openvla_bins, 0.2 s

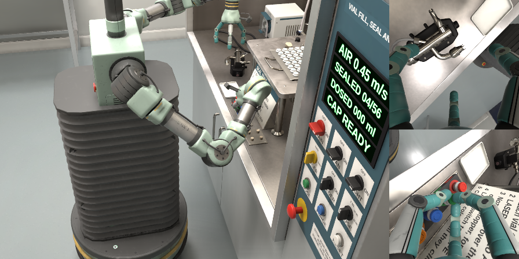R 187 -118 1831, -17 11 98, 78 -59 20, 10, tips 0 -14 147, 5 3 143, -15 12 147. L 158 -392 2028, -3 91 42, -7 41 -91, 121, tips 0 68 147, 59 -34 147, -59 -34 147. Base. Camera 1093, 1 -78 -62

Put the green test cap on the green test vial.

128 127 125 128 128 128 0 128 128 128 128 128 128 128 128 128 128 128 128 128 128 128 216 128 128 128 128 128 128 128 128 128 128 128 128
